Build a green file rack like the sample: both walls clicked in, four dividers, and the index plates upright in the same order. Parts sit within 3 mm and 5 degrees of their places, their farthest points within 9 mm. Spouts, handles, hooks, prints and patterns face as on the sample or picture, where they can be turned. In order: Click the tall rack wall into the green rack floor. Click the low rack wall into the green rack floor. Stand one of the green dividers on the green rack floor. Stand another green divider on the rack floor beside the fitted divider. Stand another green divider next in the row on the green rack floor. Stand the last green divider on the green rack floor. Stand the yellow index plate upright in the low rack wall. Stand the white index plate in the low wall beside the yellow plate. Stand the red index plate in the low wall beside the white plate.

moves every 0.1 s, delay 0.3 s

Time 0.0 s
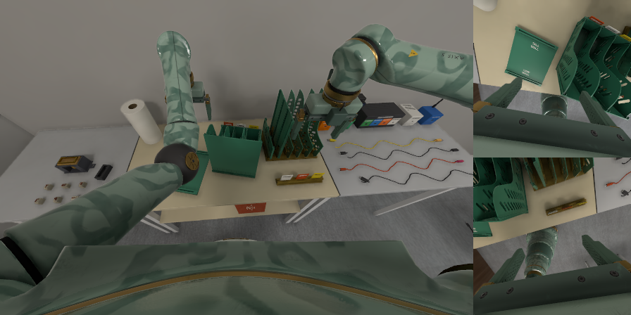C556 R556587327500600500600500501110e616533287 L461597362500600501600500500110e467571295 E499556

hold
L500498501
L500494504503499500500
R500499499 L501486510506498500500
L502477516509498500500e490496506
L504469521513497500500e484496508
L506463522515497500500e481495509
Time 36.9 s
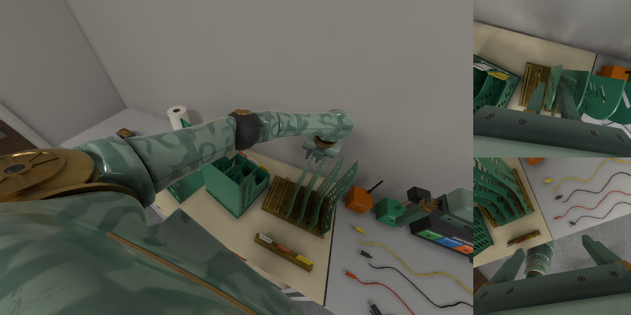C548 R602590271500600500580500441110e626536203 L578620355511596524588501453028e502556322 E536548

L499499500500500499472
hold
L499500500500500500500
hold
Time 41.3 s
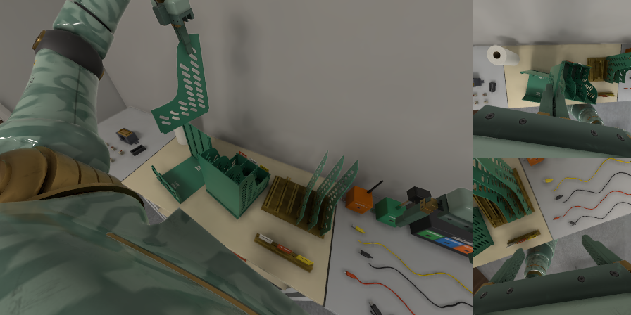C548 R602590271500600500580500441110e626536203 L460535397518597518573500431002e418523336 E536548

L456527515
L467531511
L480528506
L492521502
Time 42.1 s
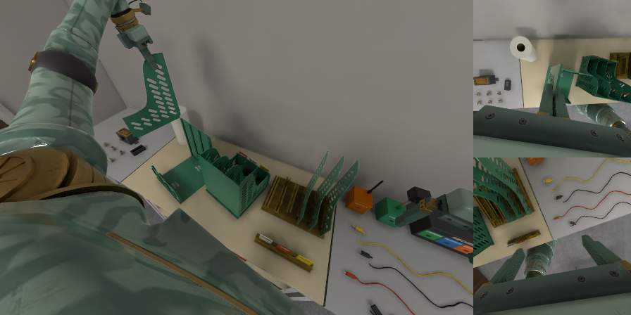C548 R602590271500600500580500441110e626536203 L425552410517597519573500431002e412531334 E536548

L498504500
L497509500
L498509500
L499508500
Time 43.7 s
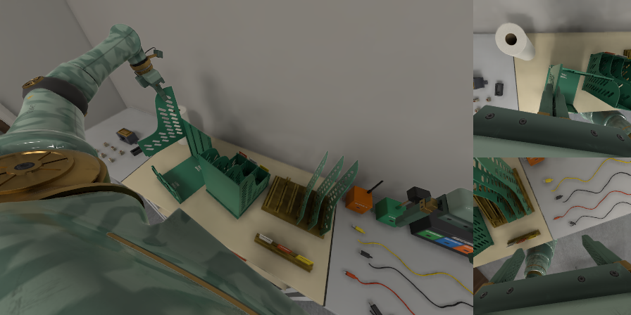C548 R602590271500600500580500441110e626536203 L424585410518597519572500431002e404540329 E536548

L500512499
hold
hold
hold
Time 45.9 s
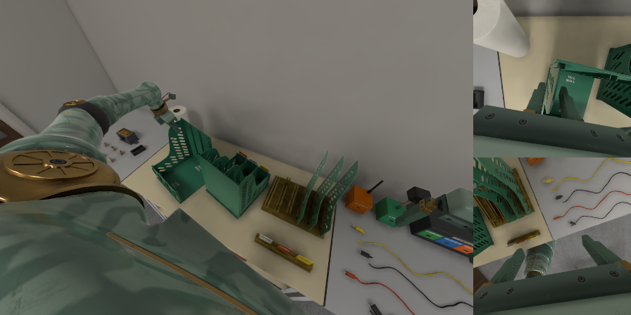C548 R602590271500600500580500441110e626536203 L425625410518597519572500431028e408554330 E536548

L500488500
L500475500
L500461499
L500451499
L500446500
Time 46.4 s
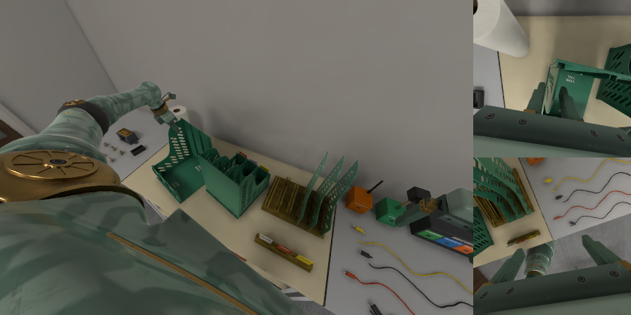C548 R602590271500600500580500441110e626536203 L424623410518597519572500431028e408553329 E536548

L500448500
L500460500
L500474499
L500487499
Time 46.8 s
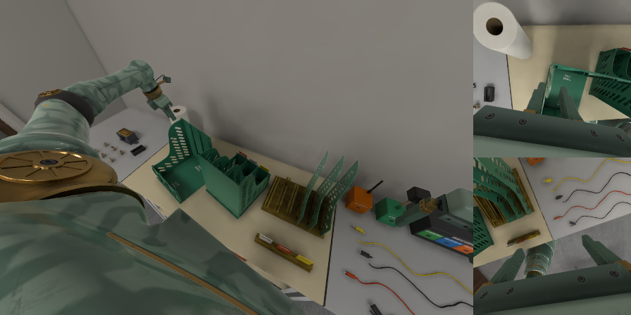C548 R602590271500600500580500441110e626536203 L424603410518597519572501431028e404546328 E536548

L500496500
hold
hold
B500499499
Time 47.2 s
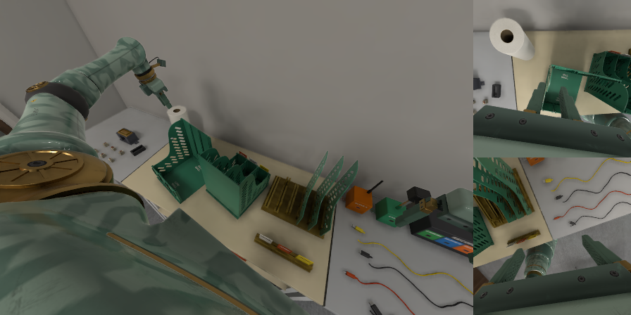C548 R602590271500600500580500441110e626536203 L424590410518597519572500431028e403543328 E536548

B502491492
B504477480
B505467471
B505466471
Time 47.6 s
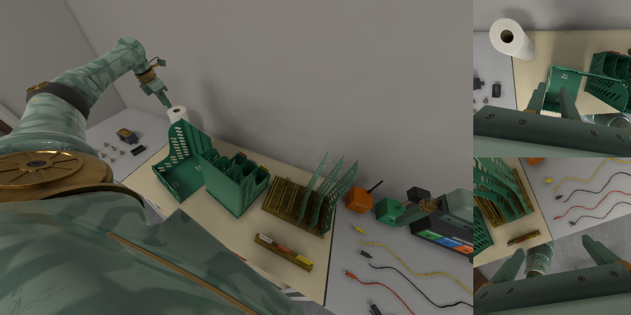C548 R602590271500600500580500441110e626536203 L424590410518597519572500431028e404543328 E536548

B504476479
B502490492
hold
hold
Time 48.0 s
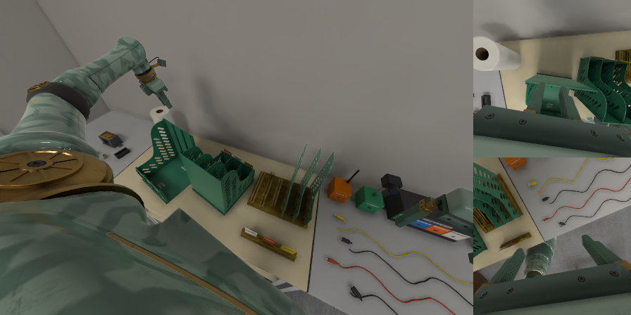C548 R602591271499600500580500440110e625536203 L424590411518597519572500431028e402543329 E536548

hold
hold
hold
hold
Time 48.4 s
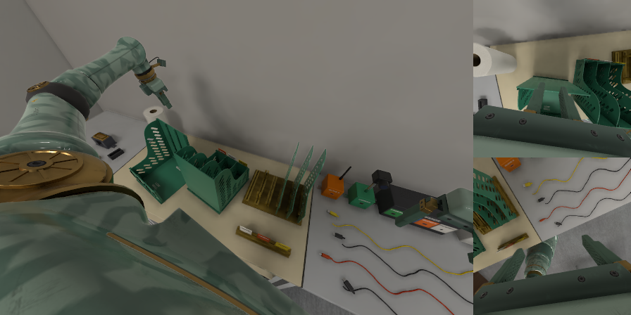C548 R603590271500600500580500441110e628536202 L425591410518597519572500431028e405543328 E536548

hold
hold
hold
L503489498
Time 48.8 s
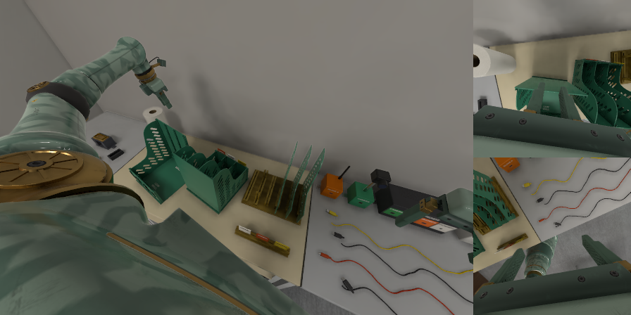C548 R602590271500600500580500441110e626536203 L424590410518597519572500431028e403543328 E536548

L506480497
L516474494
L529471490
L543474486500499500500
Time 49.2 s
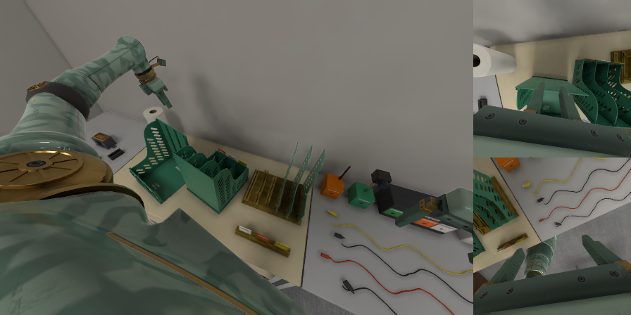C548 R602590271500600500580500441110e626536203 L425588410518597519572500431028e403542328 E536548

L552480483500498500500
L556488482499497500500
L558494482499496499500
L558498482500495499500
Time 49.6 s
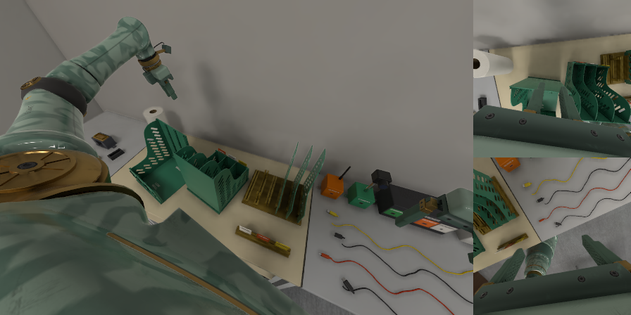C548 R602590271500600500580500441110e626536203 L437577406518596520573501432028e404540329 E536548

L558500481499495499500
L558502481499495499500
L557503481500494500500
L557504481500494500500
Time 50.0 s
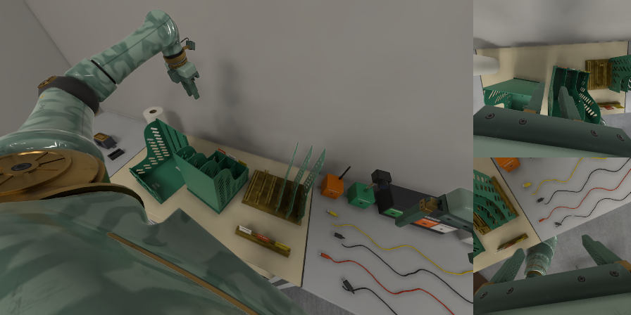C548 R602590271500600500580500441110e626536203 L462573398516596521577501436028e409541332 E536548

L557505481500494499500
L557507481499494499500
L557508481499494499500
L557509481500494499500
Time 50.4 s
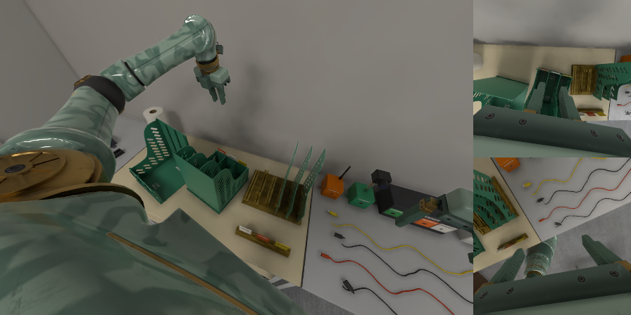C548 R602590271500600500580500441110e626536203 L488575389514597522582500443028e422543339 E536548

L556510481500495499500
L555512480500495499500
L555514480500495499500
L554517481500496500500
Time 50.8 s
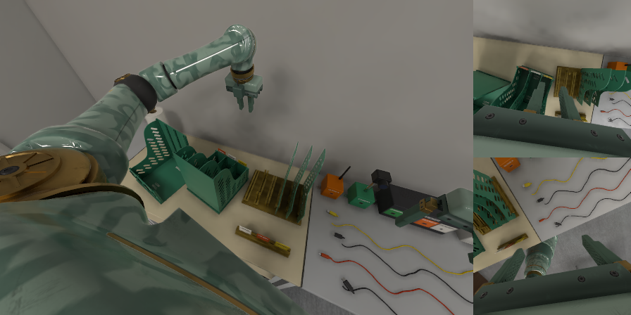C548 R602590271500600500580500441110e626536203 L513578381513597522587499451028e440545343 E536548

L553521482500497500500
L551526482500497499500
L547531484
L537535487
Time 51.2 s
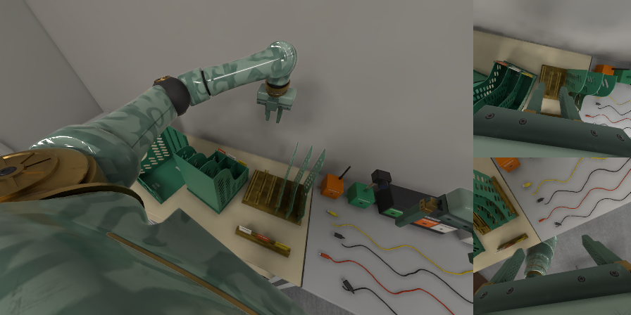C548 R602590271500600500580500441110e626536203 L537585372512597523591499458028e461546343 E536548

L526537491
L514531496501500499500
L505523498
L500512500
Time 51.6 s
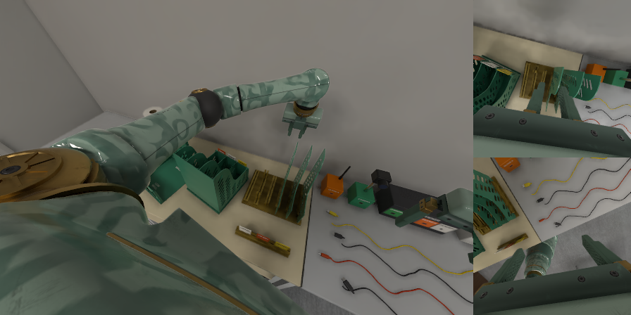C548 R602590271500600500580500441110e626536203 L558598365511597523592499460028e481552337 E536548

L499503500
hold
hold
hold
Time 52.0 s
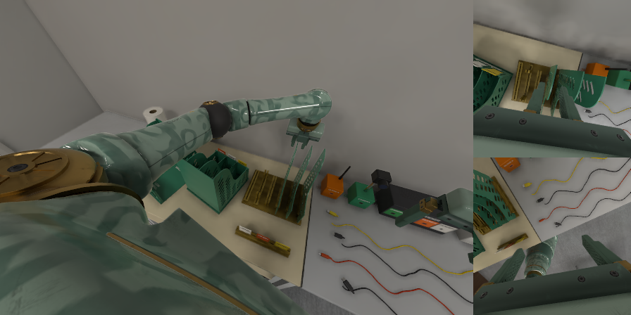C548 R602590271500600500580500441110e626536203 L562608363512596523592498460028e485557334 E536548

hold
hold
L499499500
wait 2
L499508500
L499516501
L499523500
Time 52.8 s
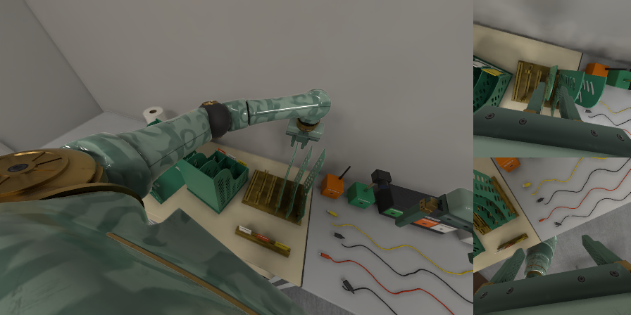C548 R602590271500600500580500441110e626536203 L562608363512596524592498460028e484557334 E536548

L500526499
L500524499
L500518500500500500500
L500509499
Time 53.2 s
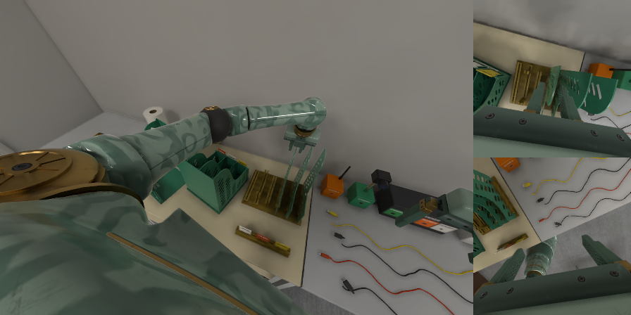C548 R602590271500600500580500441110e626536203 L562616364512596523592498461028e484560333 E536548

L499502499
hold
L500500500500500500472
L500500500
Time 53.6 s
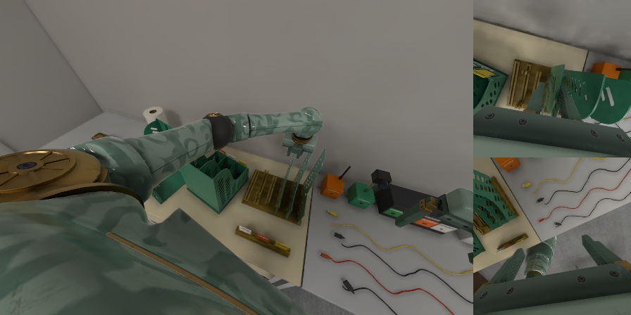C548 R602590271500600500580500441110e626536203 L562623364512597523592498460028e485564331 E536548

L500499500
hold
L499498500
L499492500
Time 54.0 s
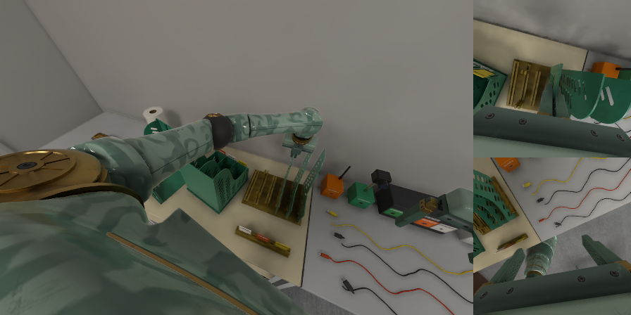C548 R602590271500600500580500441110e626536203 L562623364512597523592498460002e485564331 E536548

L499485500
L499479500
L499476500
L499478500
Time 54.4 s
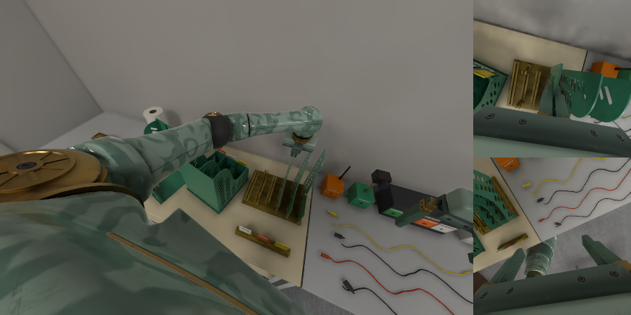C548 R602590271500600500580500441110e626536203 L562621364512597523592498460002e485563331 E536548

L499484500
L500492499
hold
hold
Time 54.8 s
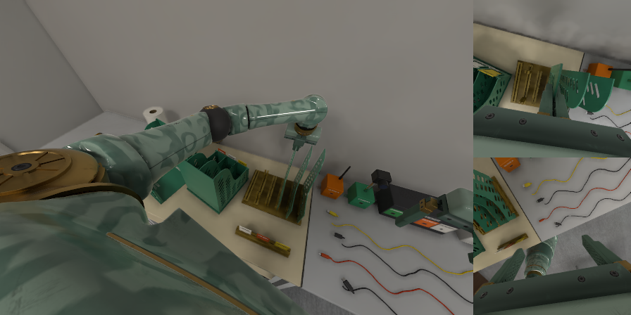C548 R602590271500600500580500441110e626536203 L562612364512597523592498460002e484559333 E536548

hold
L499489500
L498477500
L495463500
L491452501
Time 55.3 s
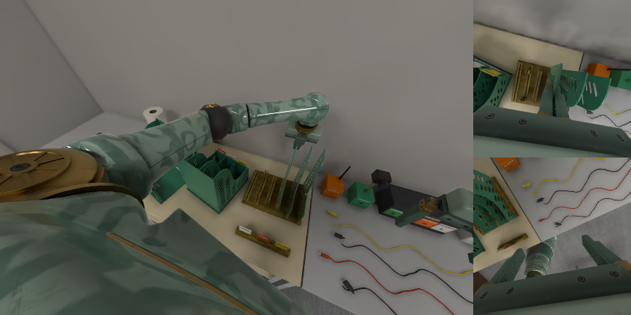C548 R602590271500600500580500441110e626536203 L562611364512597523592499460002e484558334 E536548

L486444503
L479442505
L472443506
L465447507
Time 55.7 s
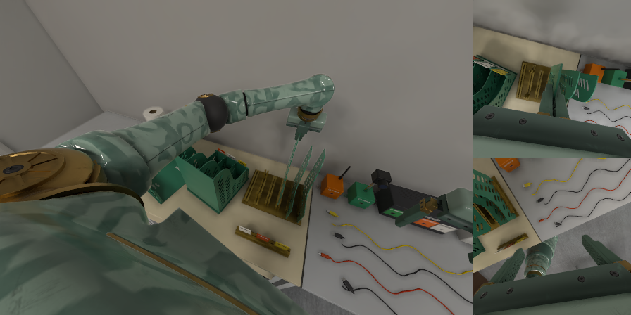C548 R602590271500600500580500441110e626536203 L560596364512597523592499460002e482552337 E536548

L458452509500501500500
L453457510500502500500
L449462510499503501500
L446467511499504501500
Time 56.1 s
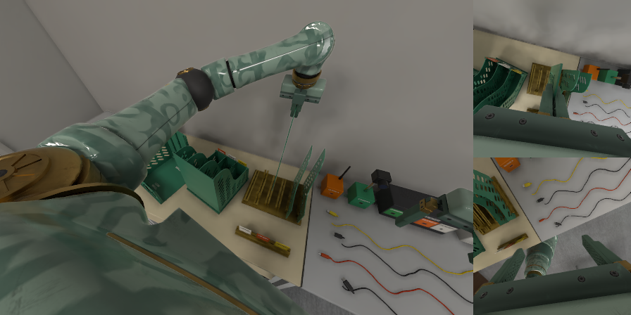C548 R602590271500600500580500441110e626536203 L548572367512596523592499460002e473539342 E536548

L444472512500504501500
L442475512500504501500
L441479512499504500500
L439482512500505500500
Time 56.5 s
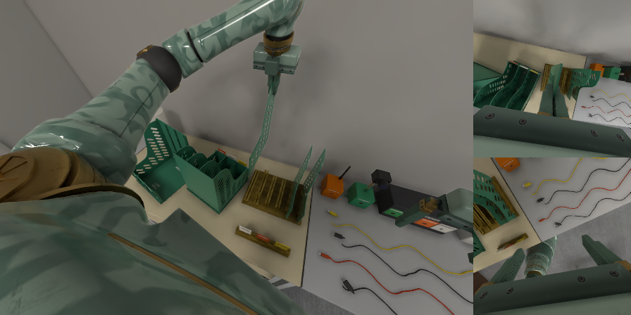C548 R602590271500600500580500441110e626536203 L526555372512597522590499456002e454530344 E536548

L438485513500505501500
L438488513500505501500
L439490513500505501500
L438491513499505501500
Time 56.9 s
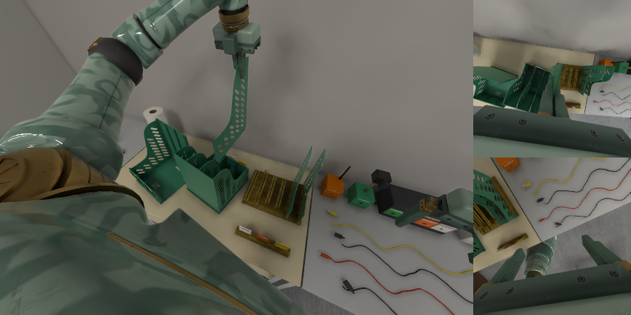C548 R602590271500600500580500441110e626536203 L501546377514597522587499450002e433527342 E536548

L438492513499504500500
L437493513500504500500
L438495513500504501500
L438497513500503501500
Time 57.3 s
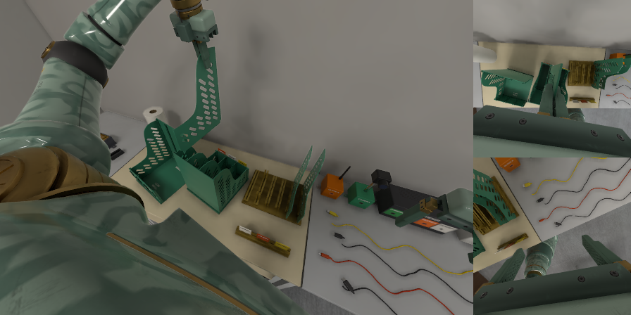C548 R602590271500600500580500441110e626536203 L474541384514597520582500443002e417527336 E536548

L438499514
L438502514500501500500
L439507513
L441512512
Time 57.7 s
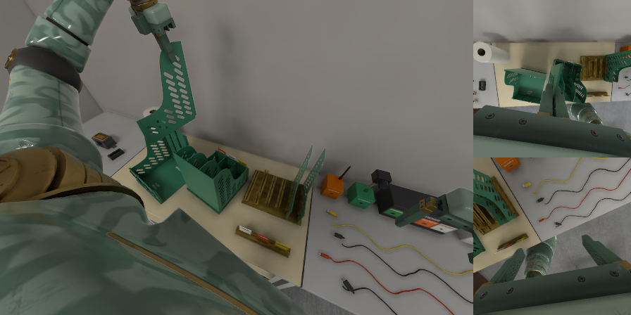C548 R602590271500600500580500441110e626536203 L447539390515597519579500438002e406528330 E536548

L449520510
L460527508
L475526505
L489521503
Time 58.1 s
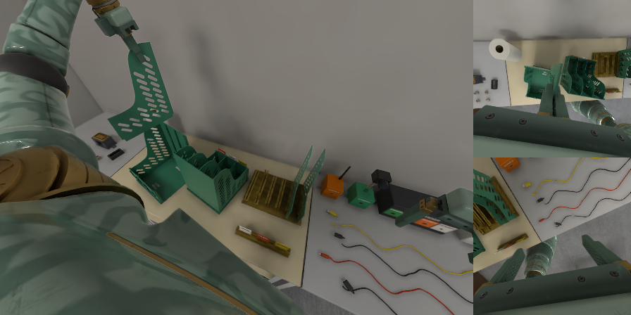C548 R602590271500600500580500441110e626536203 L420542396516597519578499437002e402530327 E536548

L496512501
hold
hold
hold
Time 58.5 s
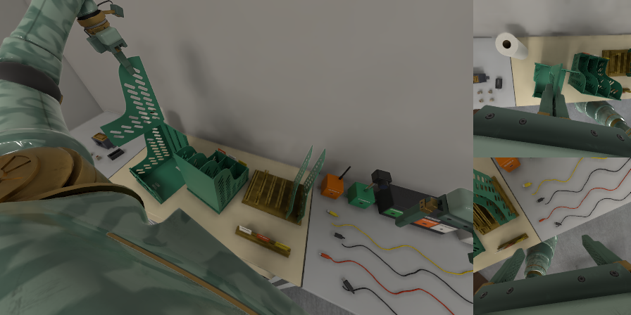C548 R603590271500600500580500441110e626536203 L408553399516597519578500437002e398532324 E536548

hold
L501499499
hold
L501500499
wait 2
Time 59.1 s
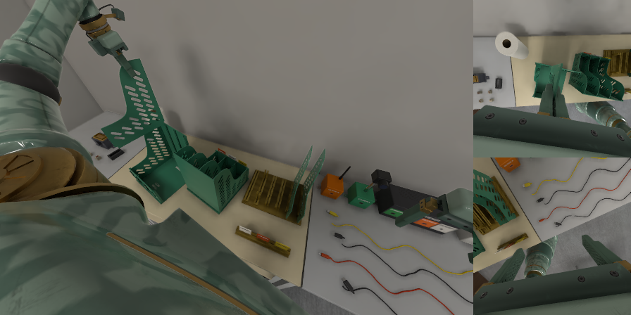C548 R602590271500600500580500441110e626536203 L408554399516597519578500438002e398532324 E536548

hold
L498503497501500501500
L497507496
L497508497
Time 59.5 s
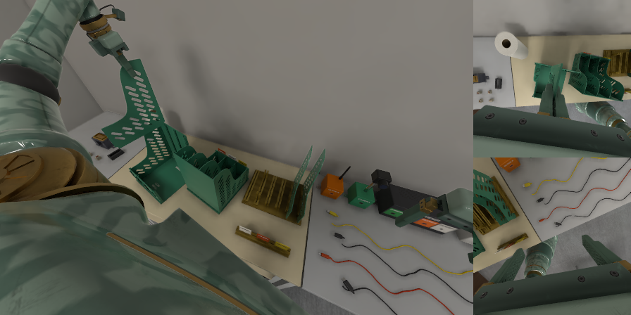C548 R602590271500600500580500441110e626536203 L409554399515597519578500438002e398533323 E536548

L499508499
L500508500
L500509499
L500513499
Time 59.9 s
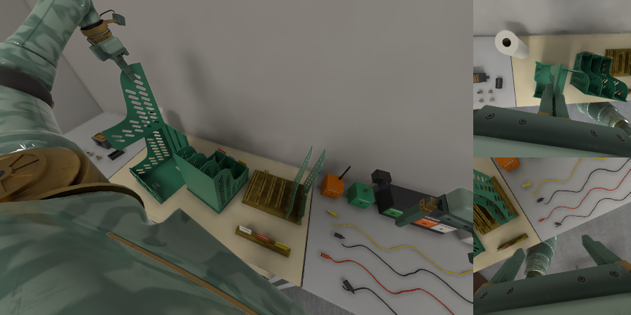C548 R602590271500600500580500441110e626536203 L408557398515597520578501438002e395533321 E536548

L499519499
L499528499
L499536500
L499542500
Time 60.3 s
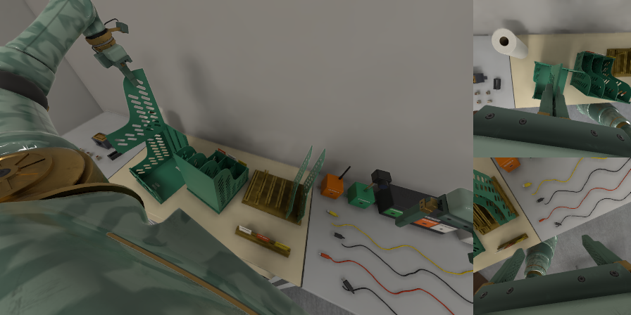C548 R602590271500600500580500441110e626536203 L408563398515597520578501437002e394534319 E536548

L499546499
L499547499
L499545500
L500536500
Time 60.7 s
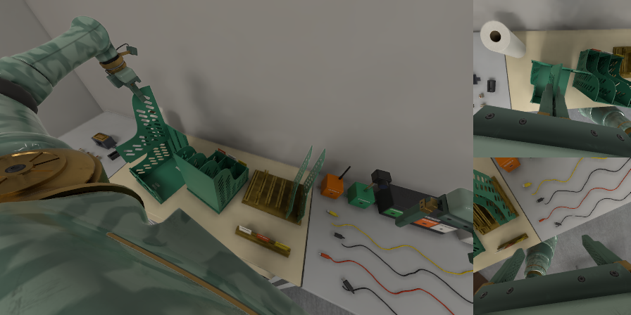C548 R602590271500600500580500441110e626536203 L408580398515597520578501437002e391534316 E536548

L500525500
L500512499
hold
L499499499
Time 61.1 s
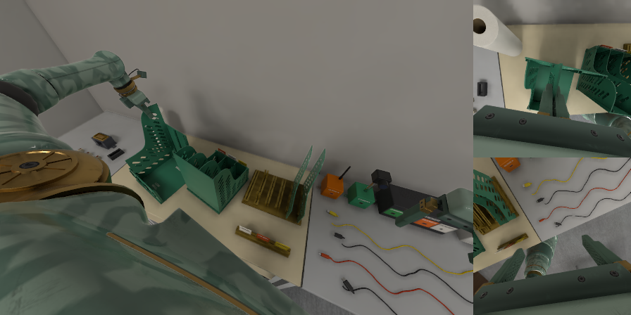C548 R602590271500600500580500441110e626536203 L408598398515597520578501437002e390536316 E536548

hold
hold
hold
L501501501
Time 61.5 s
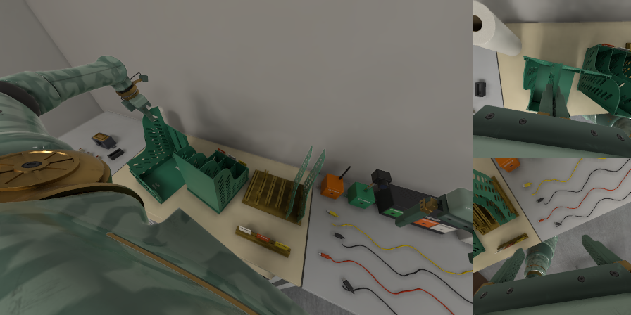C548 R602590271500600500580500441110e626536203 L407600398515597520578501437002e390536316 E536548

L502503501501500500500
L501506501
L500508500
L500511500
L500515500
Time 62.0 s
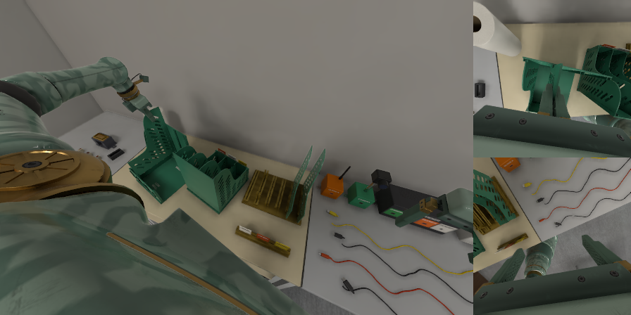C548 R602590271500600500580500441110e626536203 L408601399515597520578501437002e391536316 E536548

L500524500
L500533500
L499535499
L499533499
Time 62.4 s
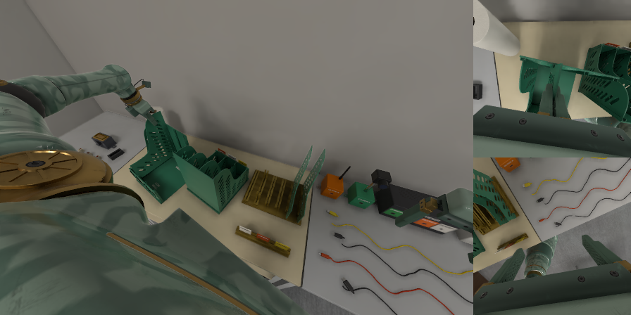C548 R602590271500600500580500441110e626536203 L408607399515597521578501437002e391537317 E536548

L499524499
L500514499500500500526
L500506500
hold
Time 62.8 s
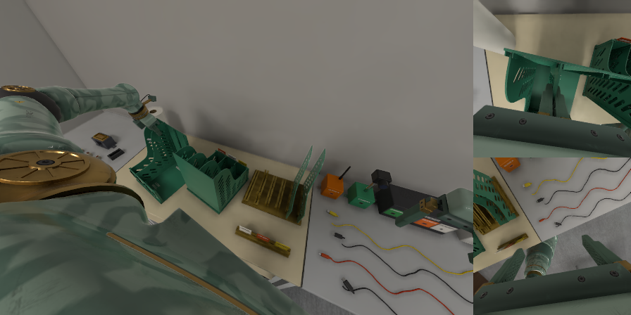C548 R602590271500600500580500441110e626536203 L408623399516597520578501437002e394541320 E536548

hold
hold
hold
hold
L500489499
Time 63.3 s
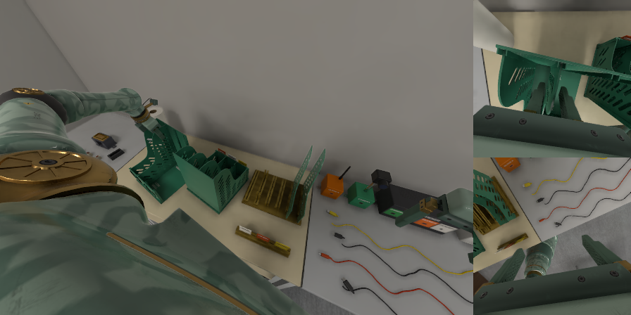C548 R602590271500600500580500441110e626536203 L408625399516597520578501437028e395543321 E536548

L500476499
L501462499
L505451498
L517447496
L530450493
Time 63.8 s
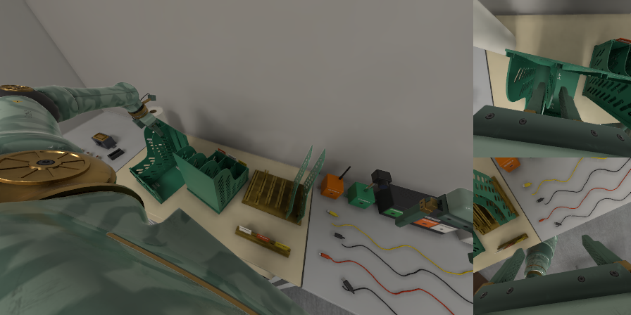C548 R602590271500600500580500441110e626536203 L408618399516597520578501437028e394541320 E536548

L545461490499499500500
L555474488
L561486487500498500500
L564493486500497500500
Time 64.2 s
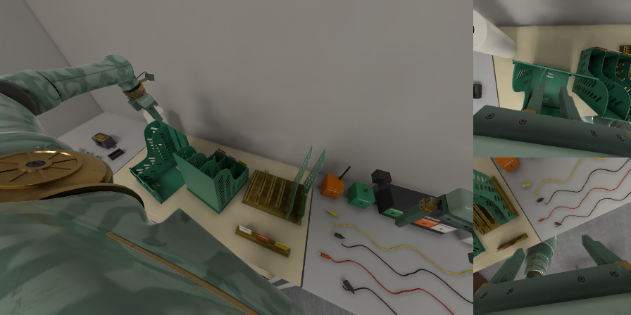C548 R602590271500600500580500441110e626536203 L417596396515597521578501438028e390535315 E536548

L564496485499497499500
L563496485499497499500e519508520
L563497485500497500500e523506523
L562497485500497500500
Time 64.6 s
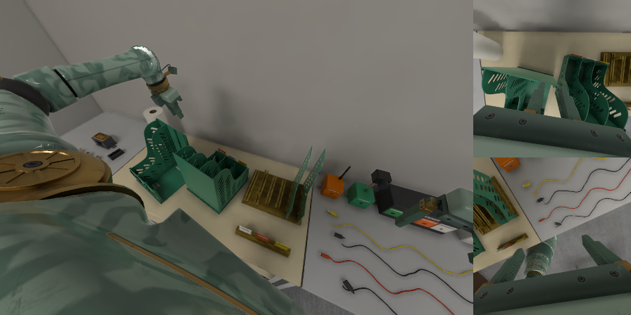C548 R602590271500600500580500441110e626536203 L444590390514597521580501441028e393536319 E536548

L563496485500497500500
L563497485500497499500
L562497486500496499500
L562497485500496500500
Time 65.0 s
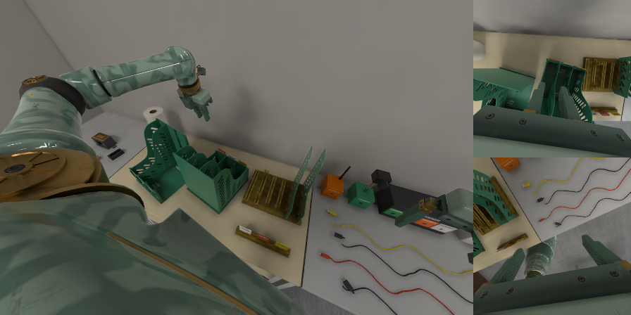C548 R602590271500600500580500441110e626536203 L472589383513597522583501445028e403540328 E536548

L563497485500496500500
L562498485500496500500
L562499484500497499500
L562501483500497499500
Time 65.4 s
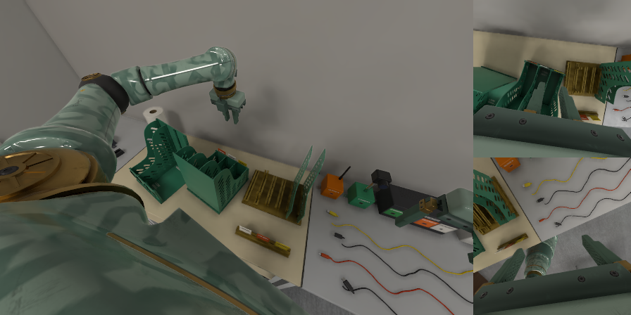C548 R602590271500600500580500441110e626536203 L500587377512597523586501449028e422543339 E536548

L561502484500497500500
L562503485500497500500
L562506485500497499500
L561510484501497499500
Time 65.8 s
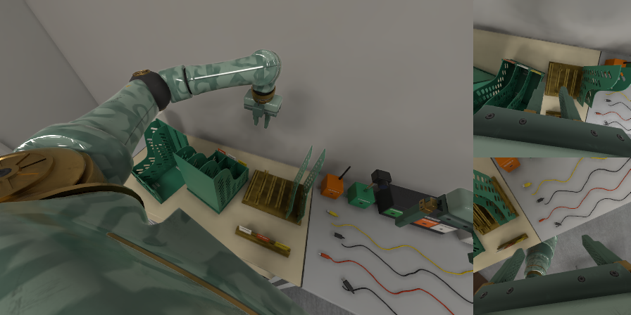C548 R602590271500600500580500441110e626536203 L527588369510597523589502454028e447543344 E536548

L560516485501497499500
L557521486
L548529488500499499500
L536534491
